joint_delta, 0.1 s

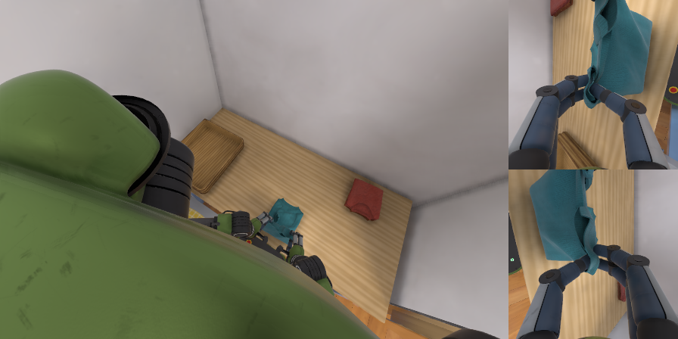R joints -51 -42 123 6 -69 36, 249 -64 185, 67 32 -67, 71 2 71, 0, tips 0 -4 141, 12 9 145, -12 9 144. L joints -53 -42 124 5 -68 41, 246 67 185, 68 -30 -67, -70 -1 -71, 0, tips 0 2 141, 12 -11 146, -12 -14 144. Torso joints 835. Base. Camera 83 35 1021, 38 25 -89, 55 -84 0

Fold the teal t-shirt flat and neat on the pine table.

R545513497517476454501t500513493i500486494m500490495 L549512497521480448500t500488492i500517493m500509496 B500500500
